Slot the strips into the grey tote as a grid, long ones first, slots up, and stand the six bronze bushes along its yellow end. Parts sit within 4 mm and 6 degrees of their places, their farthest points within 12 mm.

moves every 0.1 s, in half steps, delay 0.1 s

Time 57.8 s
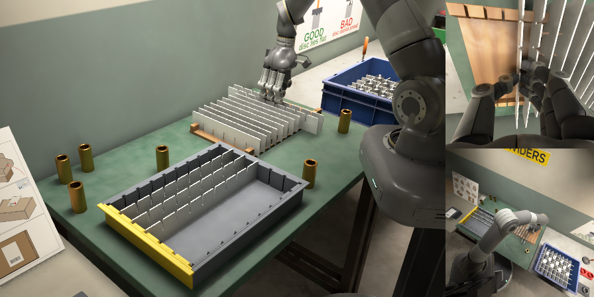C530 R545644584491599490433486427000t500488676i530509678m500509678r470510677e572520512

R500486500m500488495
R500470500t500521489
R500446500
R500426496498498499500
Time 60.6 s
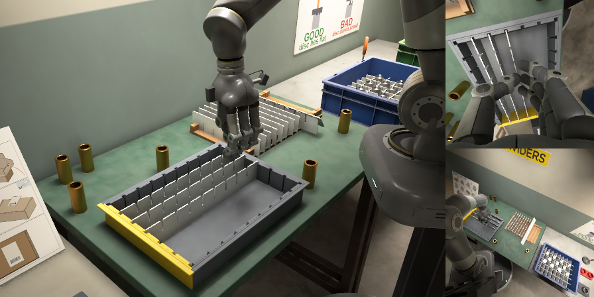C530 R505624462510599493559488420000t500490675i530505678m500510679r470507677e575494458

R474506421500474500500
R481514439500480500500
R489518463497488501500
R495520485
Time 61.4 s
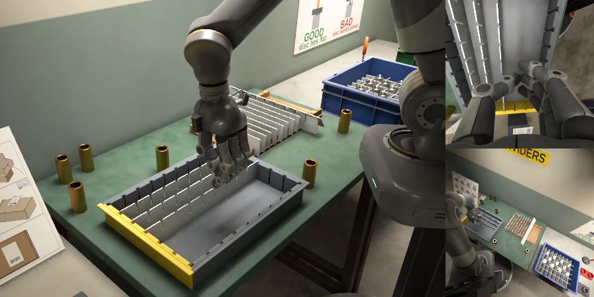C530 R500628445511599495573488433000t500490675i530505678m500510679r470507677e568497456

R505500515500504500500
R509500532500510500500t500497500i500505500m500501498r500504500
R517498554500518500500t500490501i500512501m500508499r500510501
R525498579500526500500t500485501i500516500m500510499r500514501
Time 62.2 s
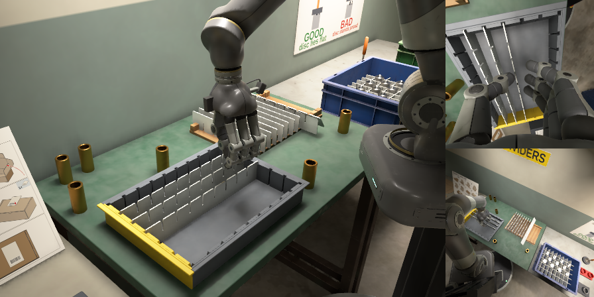C530 R507628470508599490550487415023t500476676i530522678m500522678r470522678e575495462

R534500604500536500500
R534500604500534500500
R531500605500534500500
R533500606500534500500
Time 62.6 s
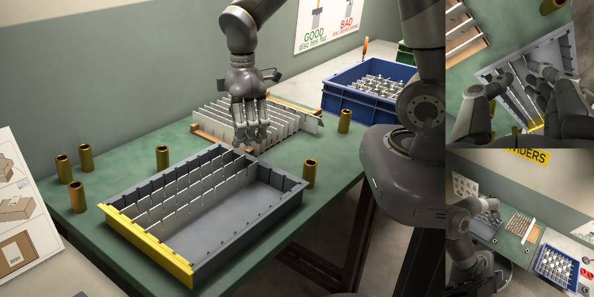C530 R515628493505599488526487404024t500475676i530523678m500523678r470522678e577495468

R534500604502534501500
R533500606502536501500
R533500606500536500500
R533500606500534500500
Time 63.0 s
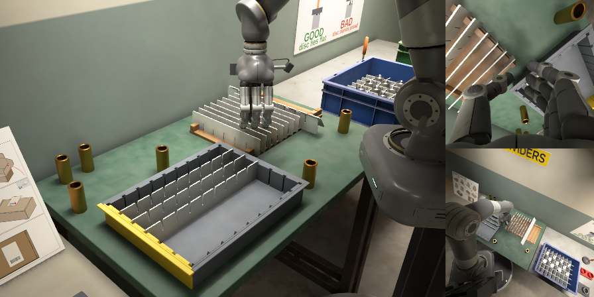C530 R522628517501599487499487401024t500475676i530523678m500523678r470522678e577497476

R532500603502534501500
R532500603502534501500e488518536
R534500604500534500500
R532500603500536500500
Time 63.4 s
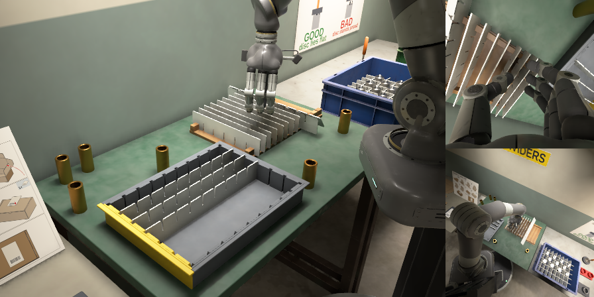C530 R530628540497599486473486405025t500475676i530523678m500523678r470522678e575501485

R533500606502536501500
R534500604502534501500
R533504601502534501500
R531508596502532501500
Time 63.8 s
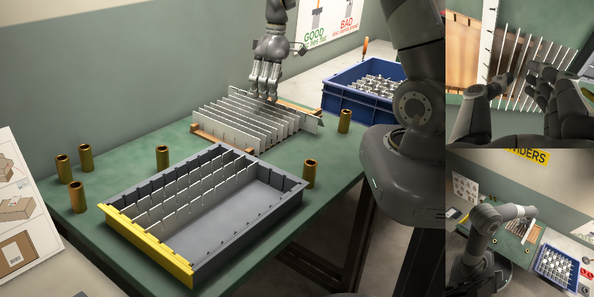C530 R537628563494599487449486415025t500475676i530523678m500523678r470522678e574507496

R525516579502526501500
R518524557502520501500
R510526530502512501500
R504522512
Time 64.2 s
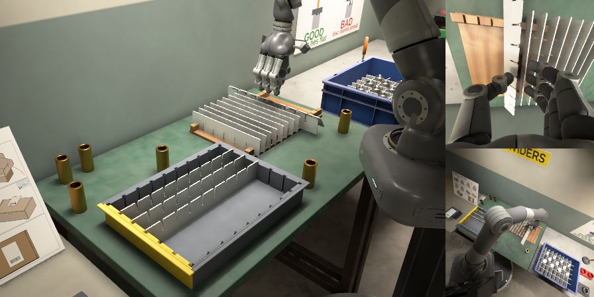C530 R542632578491599489434486426025t500475676i530523678m500523678r470522678e573514505

hold
R500502500
hold
hold
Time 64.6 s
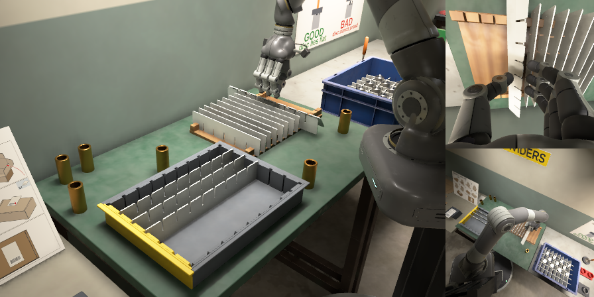C530 R542634579491599490434486427025t500475676i530523678m500523678r470522678e572514506

R499506491t500501500m500499500r500499500
R499514487t500506498i500497499m500496499r500496499
R498520488t500503500i500497500m500496500r500497500
R498522495t500505498i500497499m500497499r500497499
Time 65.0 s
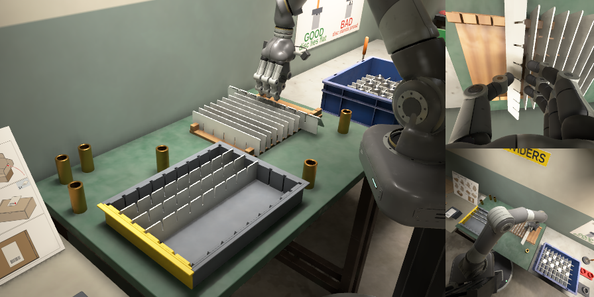C530 R542637577491599490434486426019t500478675i530521677m500520678r470520678e572514505

R498522499t500512496i500494498m500494498r500494498
R498520499t500501500i500500501m500499500r500499500
R499514497t500505499i500498500m500497500r500497500
R500508500t500495503i500501502m500502502r500502502
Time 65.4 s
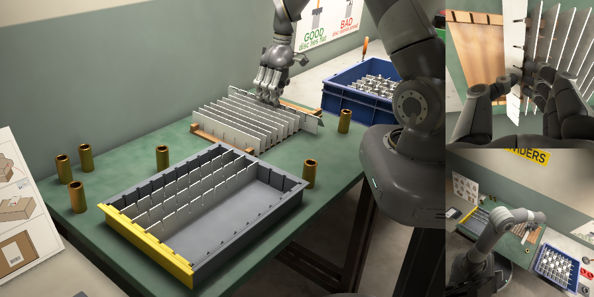C530 R541641577491599489434486426011t500483674i530519678m500517677r470517677e571516507

R502504501m500502501
R503500503
R505498504m500501500r500501500
R507496505
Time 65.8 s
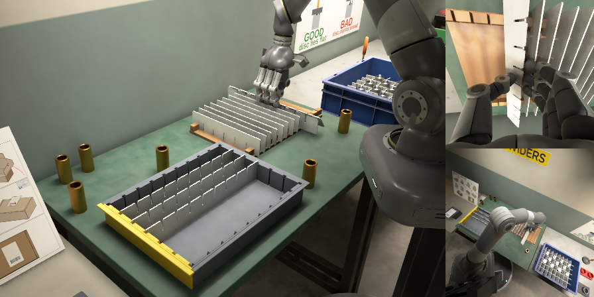C530 R542642578491599490434486426016t500480676i530519679m500519678r470518678e572516507

R508494507
R507492509
R509494510
R511496511
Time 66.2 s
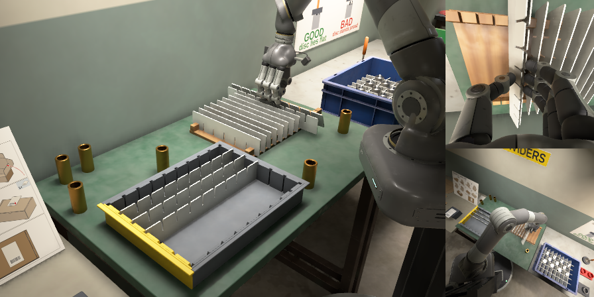C530 R544640580491599490434486426016t500480676i530519679m500519678r470519678e572516508

R511500511
R509502510
R507502509
R507500509
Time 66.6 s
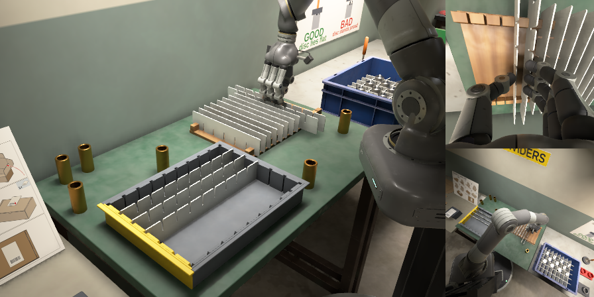C530 R546640582491599489434486426016t500480676i530519679m500519678r470519678e573517509

R508500507
R506502507
hold
hold
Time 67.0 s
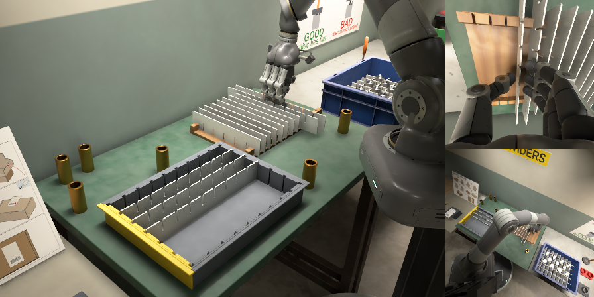C530 R547641583491599490434486426016t500480676i530519679m500519678r470519678e574518510

hold
hold
R499510497t500505500i500494500m500495500r500495500
R496520494
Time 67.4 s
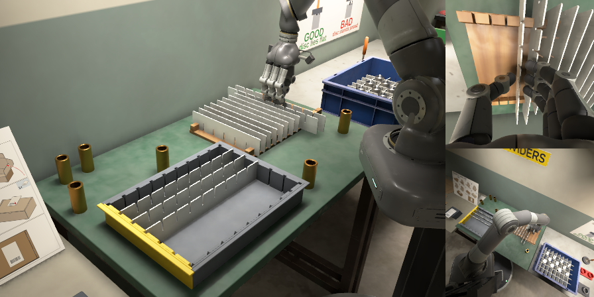C530 R547642583491599490434486426015t500480676i530518679m500518678r470518678e573518511

R498520495t500505500i500494500m500495500r500494500
R499512497t500505500i500494500m500494500r500494500
Rt500505500i500494500m500495500r500494500
Rt500505500i500494500m500495500r500494500
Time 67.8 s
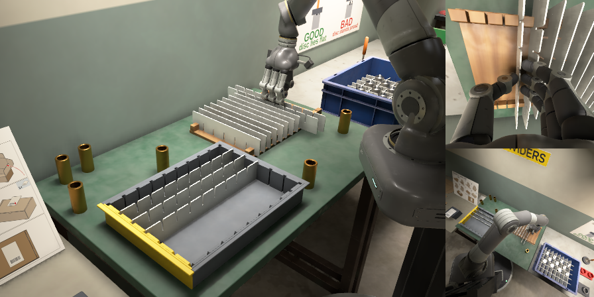C530 R546644582491599490434486426002t500486676i530510679m500511678r470511678e573519511

Rt500501499i500498499m500499499r500499499
Rt500509496i500495497m500496498r500496498
Rt500517491i500491495m500492496r500492496
Rt500523488i500487494m500488495r500488495
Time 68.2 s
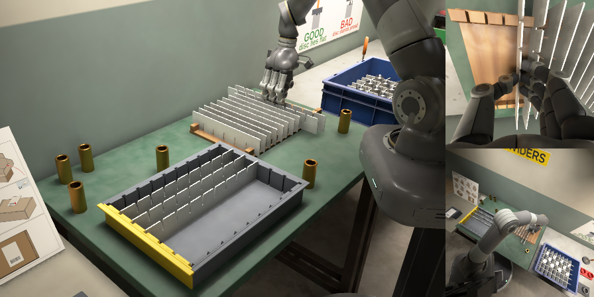C530 R546645582491599490434486426000t500488675i530509678m500509678r470509678e573519511

Rm500489495
R498498499r500488495
R498486499
R500470500
R502446501
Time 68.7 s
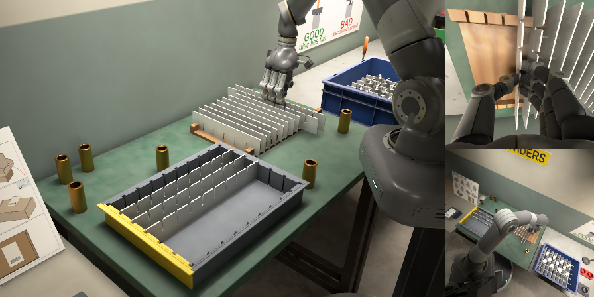C530 R546643582491599490434486426000t500489675i530508678m500509677r470508678e573518510

R500426496
R492424477500494500500
R484436455500486500500e504464452
R474460429498476499500e500464446
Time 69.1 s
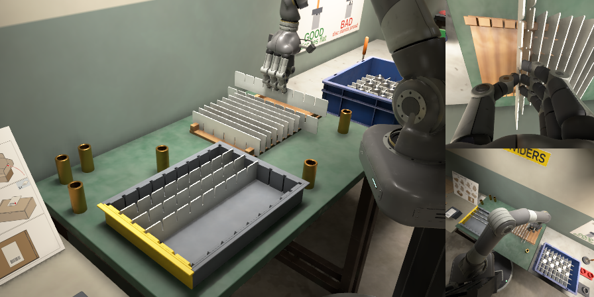C530 R545628579491599490436486424000t500489675i530508678m500509677r470509678e576510501

R468482408498470499500
R467494399499466497500
R466498396499466497500
R464500397498466499500
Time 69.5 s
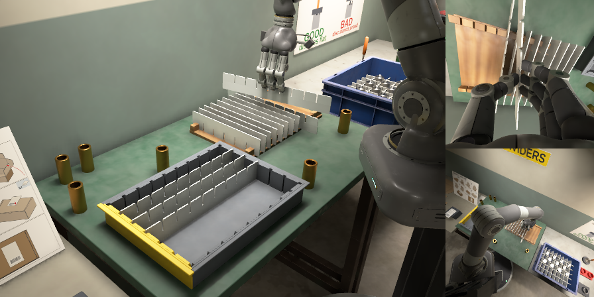C530 R539624559494599488455487412000t500489675i530508678m500509677r470509678e577502489

R464500397498466499500
R464498395499466497500
R464498395499466497500
R464500395498466499500
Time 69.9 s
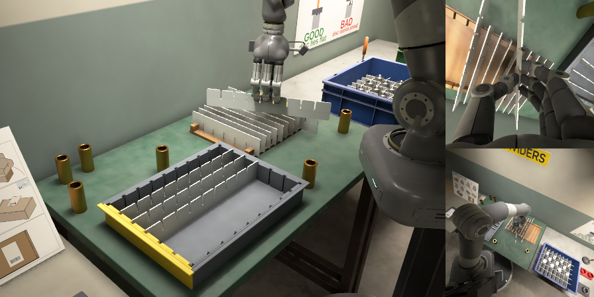C530 R531624536499599487480487403000t500489675i530508678m500509677r470509678e579497478

R465500398500466500500
R465500398500466500500
R464500395498466499500
R464500395498466499500
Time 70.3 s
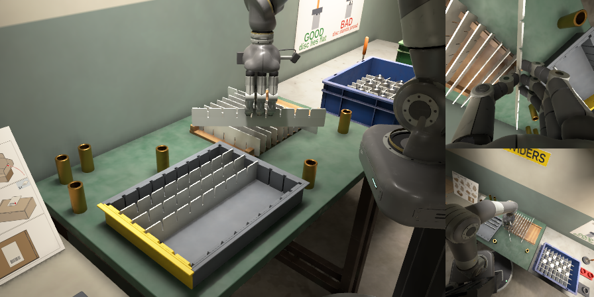C530 R523624513502599488505488401000t500489675i530508678m500509677r470509678e580495469

R464500397500466500500
R464498395500468500500
R464498395498468499500
R466500396499466497500
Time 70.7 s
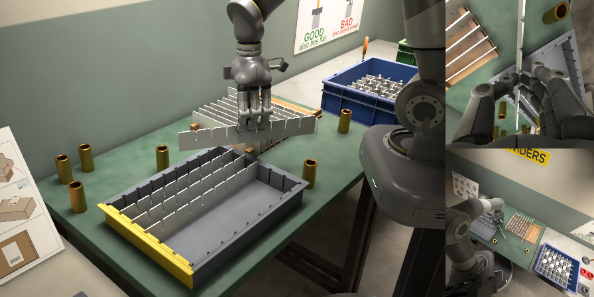C530 R515624490506599489530488405000t500489675i530508678m500509677r470509678e580493463

R465500398500466500500
R465500398500466500500
R466500396500466500500
R465500398500468500500
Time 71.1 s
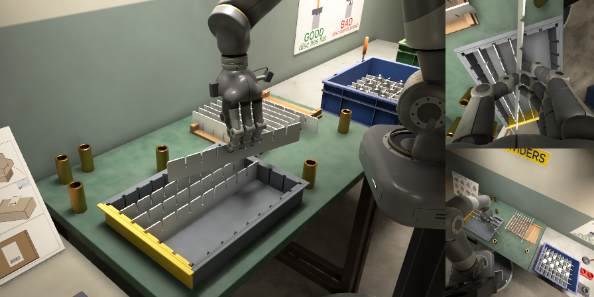C530 R507624467510599492554488417000t500489675i530508678m500509677r470509678e576494459

R466500402498470499500
R472508420498474499500
R481516441500480500500
R488518465499488502500
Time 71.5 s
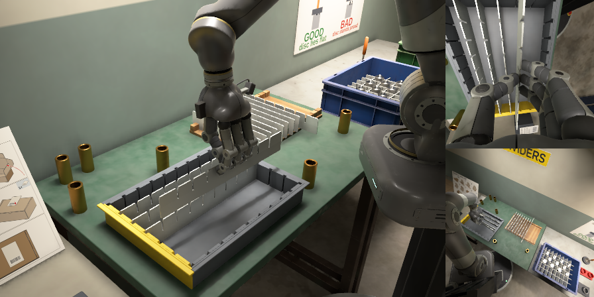C530 R501625448512599494570487430000t500489675i530508678m500509677r470509678e569496456

R495516485
R499510497
R500504500
hold
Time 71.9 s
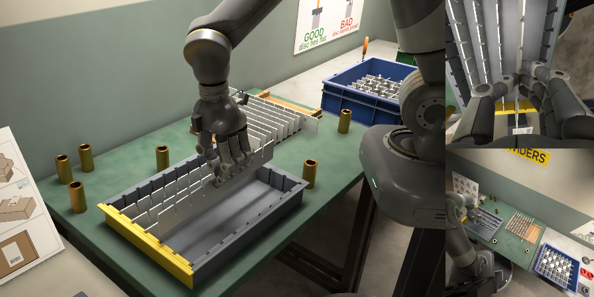C530 R499628445511599494573488433000t500489675i530508678m500509677r470509678e568497456

hold
R501508503498500499500
R501518503497500497500
R499520502
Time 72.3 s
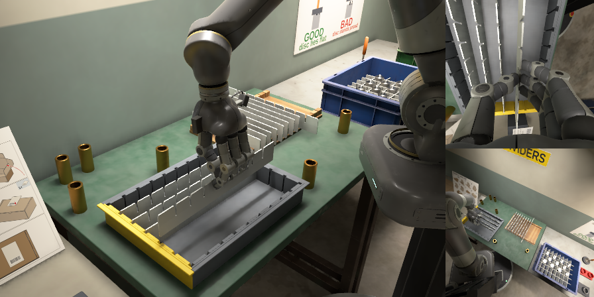C530 R500630445512599493573486433000t500489675i530508678m500509677r470509678e566498457

R498518499
R501516498
R501512498
R497506497
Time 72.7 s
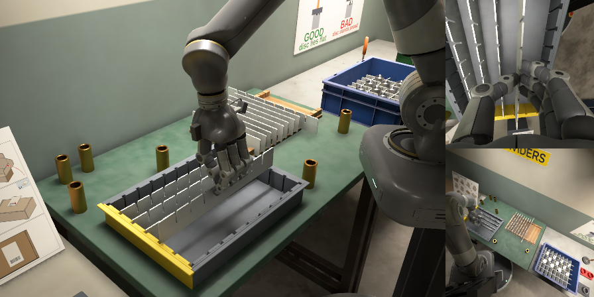C530 R499634445513599493573486433000t500489675i530508678m500509677r470508678e563499458

R496504494
R495504496499500502500
R498506499497500503500
R500506500497500503500
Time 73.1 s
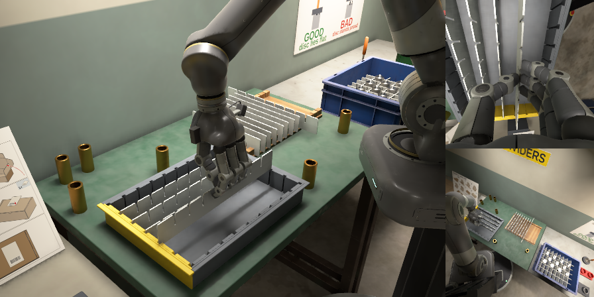C530 R499635444512599492573486433000t500489675i530508678m500509677r470509678e563499458

R502508501497500503500
R502510501
R501512503
R501522503
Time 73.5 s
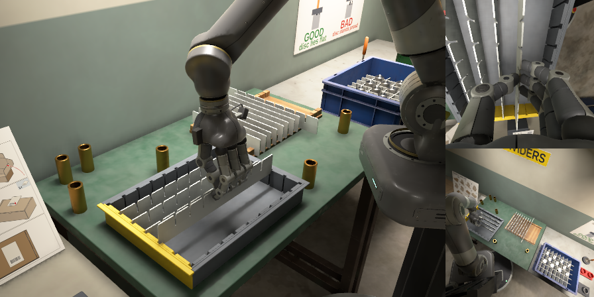C530 R499637445510599491573486433000t500489675i530508678m500509677r470508678e563499459

R500532500
R500534500
R502532501
R502524501
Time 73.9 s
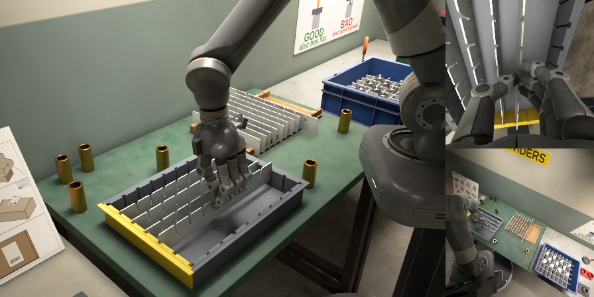C530 R499644445511599491573486433000t500489675i530508678m500509677r470508678e558502460

R500518500
hold
hold
Rt500516492i500491496m500493497r500491496
R500498500t500506498i500497499m500497499r500497499
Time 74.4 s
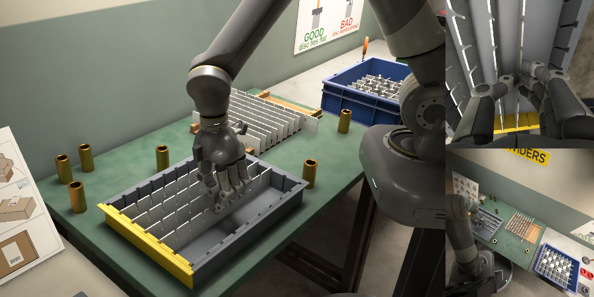C530 R499646445511599491573486433000t500488675i530509678m500509677r470509678e556503461

Rt500499500i500501500m500501500r500501500
R500496500t500498500i500502500m500502500r500502500
R500484500t500497500i500503500m500503500r500503500
R501470503t500496500i500504500m500504500r500504500
R503448510500502500500t500488500i500512500m500511500r500511500
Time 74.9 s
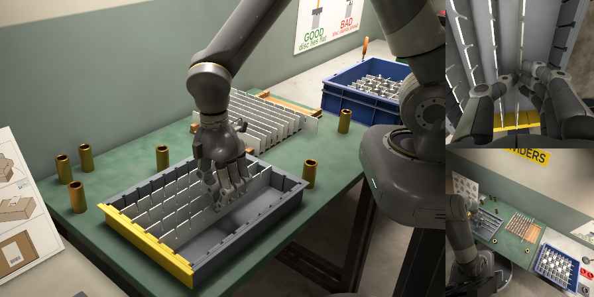C530 R500643445510599491573486433004t500485676i530512678m500512678r470512678e559501460

R506434522500508500500t500491500
R516444552500518500500t500493500r500508500
R526466581498528499500
R530484598498532499500
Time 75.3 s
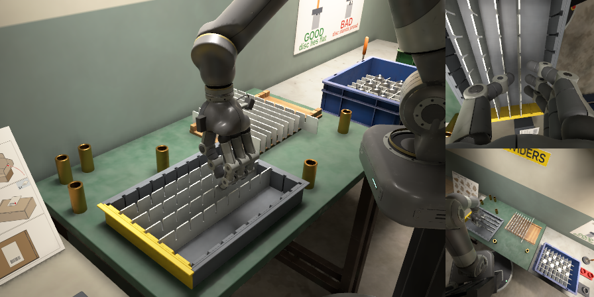C530 R503631455509599489564486424022t500476676i530522678m500522678r470522678e570496461

R531494605501534498500
R534498604501534498500m500501500
R532500603500534500500
R531502605500534500500
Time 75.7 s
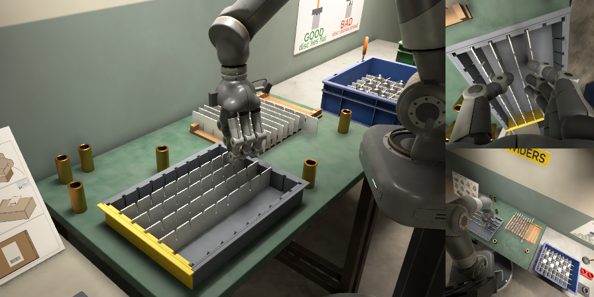C530 R510630478506599487542485410024t500476676i530523678m500522678r470522678e575495465

R532500603501536498500
R532500603503536499500
R532500603502534501500
R532500603500534500500
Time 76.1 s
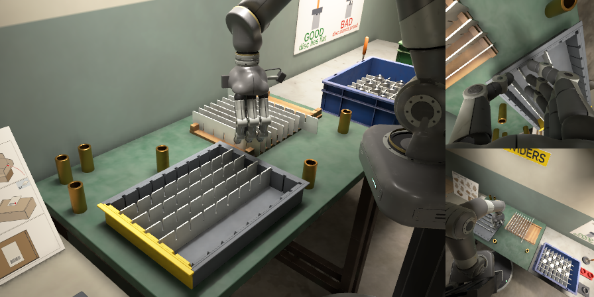C530 R517630501502599486516485402024t500476676i530523678m500523678r470522678e577496471

R532500603501534498500
R531500605503534499500
R534500604503536499500
R532500603502536501500e491514533
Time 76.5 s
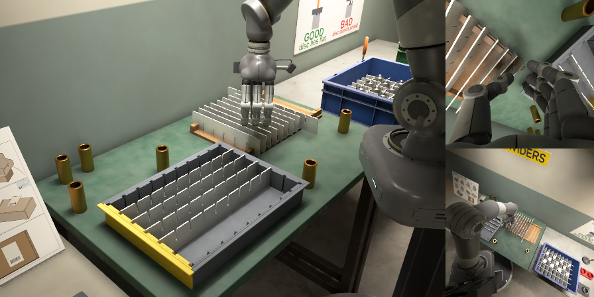C530 R524630524499599486490486402024t500476676i530523678m500523678r470522678e577498479

R532502603502534501500
R531500601500534500500
R532500603500534500500
R532500603503534499500
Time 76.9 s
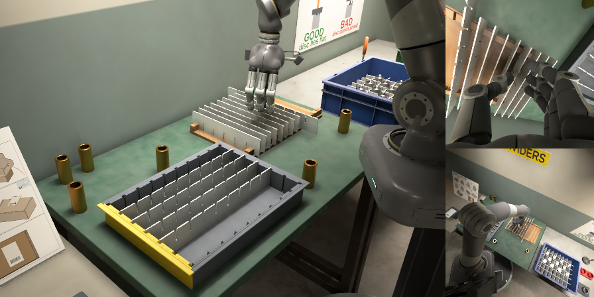C530 R531630547495599486464485408024t500476676i530523678m500523678r470522678e575503488

R533500601503534499500
R532502599502534501500
R531506596502532501500
R524512581500528500500
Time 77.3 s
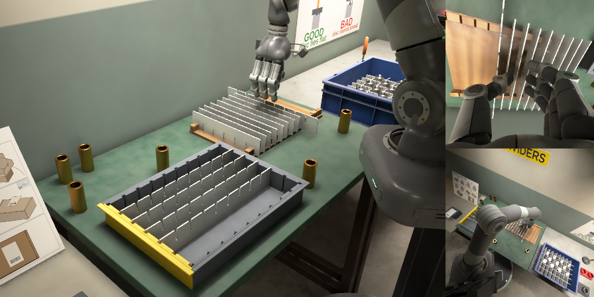C530 R538631569492599488442486420024t500476676i530523678m500523678r470522678e574509499

R517518559500520500500
R510520534502512501500
R505518515
R501510503
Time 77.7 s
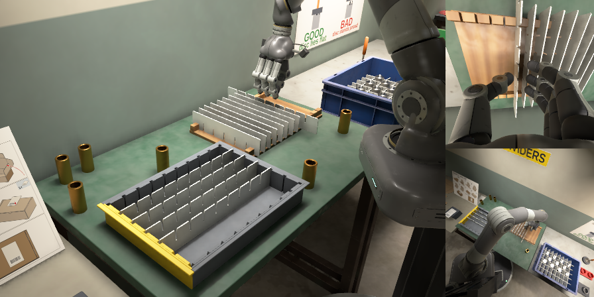C530 R541635578490599489434485427024t500476676i530523678m500523678r470522678e573514506

hold
hold
R496514499t500504500i500495500m500497500r500496500
R493528497m500496500r500495500
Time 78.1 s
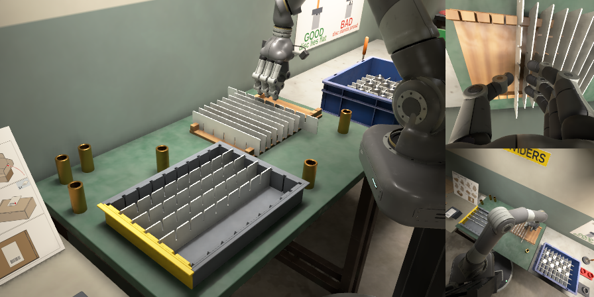C530 R541636578490599489434486426023t500476676i530522678m500522678r470522678e573515506

R494534500t500504500i500494500m500496500r500495500
R499530504t500504500i500494500m500496500r500495500
R503524503t500504500i500494500m500496500r500495500
R503518503t500504500i500494500m500496500r500495500
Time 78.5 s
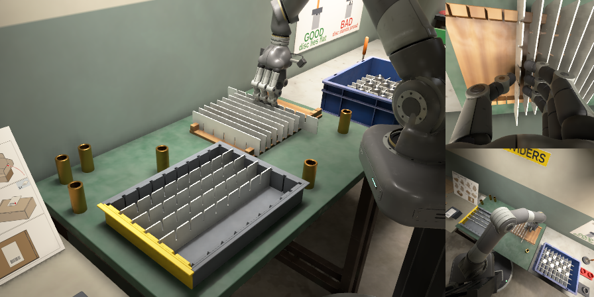C530 R540643578491599489434486426013t500481676i530515678m500517678r470516678e571518509

R500508500t500504501i500494500m500496501r500495500
R497502497t500504501i500494500m500496501r500495500
Rt500505500m500496500r500495500
R497500497t500506500m500495500r500495500
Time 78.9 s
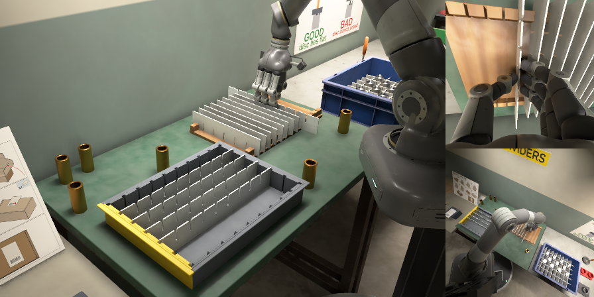C530 R540644578490599489434486426004t500485676i530509679m500512678r470510678e571518509

Rt500502499i500498499m500499500r500499500
Rt500509496i500493497m500496498r500496498
Rt500517491i500489495m500492496r500491495
R500498500t500523488i500486494m500489495r500488494
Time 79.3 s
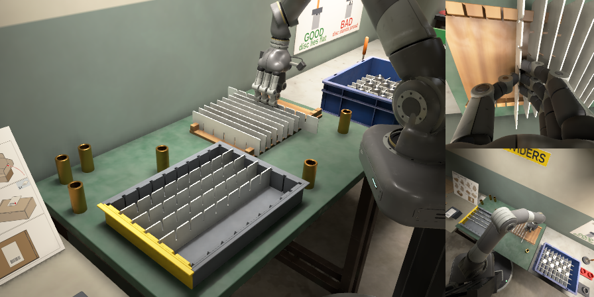C530 R540644578490599489434486426000t500487676i530508678m500509677r470508678e571518509

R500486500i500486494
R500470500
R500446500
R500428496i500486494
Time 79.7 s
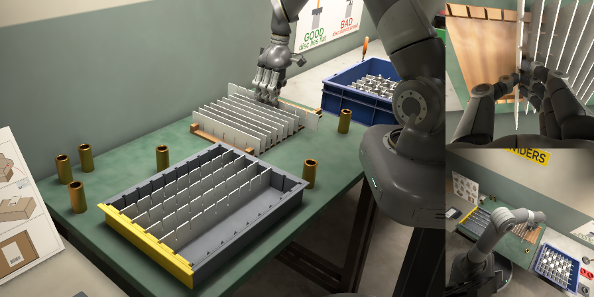C530 R540638578490599490434486426000t500488675i530507678m500508677r470508678e572515507

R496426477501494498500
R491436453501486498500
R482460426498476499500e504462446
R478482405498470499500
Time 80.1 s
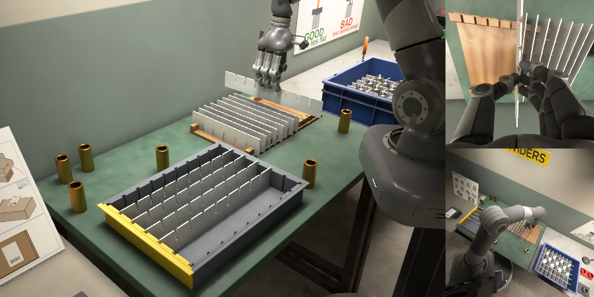C530 R538624568492599489442486420000t500494673i530498674m500510677r470500674e575507496

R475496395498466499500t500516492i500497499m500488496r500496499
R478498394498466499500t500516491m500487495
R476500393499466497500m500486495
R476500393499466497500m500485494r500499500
